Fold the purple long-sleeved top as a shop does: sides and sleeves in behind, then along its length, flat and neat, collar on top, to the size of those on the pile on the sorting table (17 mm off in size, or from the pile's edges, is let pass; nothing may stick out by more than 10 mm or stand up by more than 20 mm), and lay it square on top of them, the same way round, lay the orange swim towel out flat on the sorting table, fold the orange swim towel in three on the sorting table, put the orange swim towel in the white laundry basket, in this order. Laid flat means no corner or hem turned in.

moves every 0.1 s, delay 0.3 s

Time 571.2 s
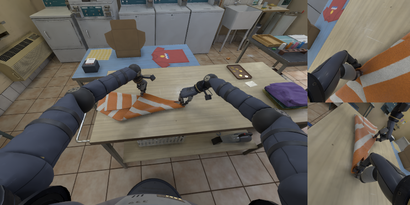C550 R552647374501600501401501514000t514538625i524550626m506550626r490541557l478542551e598582300 L483644394491596472471471409000t513463625i521451625m506451626r490460561l479460555e436576320 E503550

R499496500e502495501 L500497500
R498491500 L500492499r499499498l500499499
R498488500 L500488499l500499499e494490502
R498487500 L500487498e494491502
R498486500m499484491 L500488498r500498499
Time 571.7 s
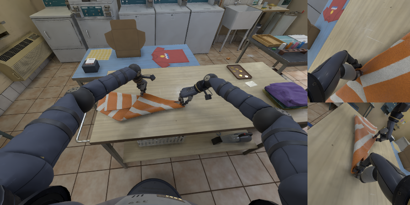C550 R552646374501600501401501514000t513538625i524550626m506549626r490543556l478542551e598581300 L483644394491596472471471409000t513463625i522452625m506451626r490459557l479459552e436576319 E503550

R497486500 L501489498
R497487500 L500488499
R498488500 L500488499
R499491500 L499492499
hold
